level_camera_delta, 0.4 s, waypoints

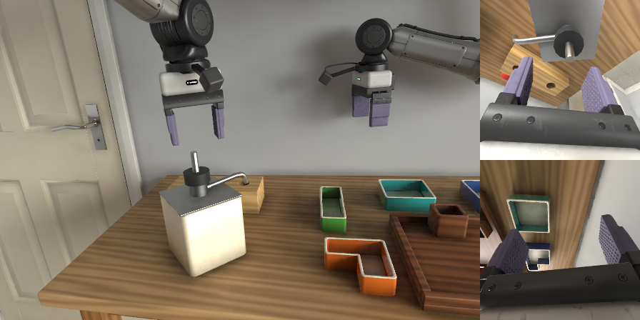R 287 178 748, 0 100 0, -2 0 100, 94. L -85 133 537, 0 100 0, -96 0 -26, 65. Base. Camera 361, -3 33 94, 100 8 0

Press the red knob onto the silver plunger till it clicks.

R500500500 L530512576500428500500 B500500500
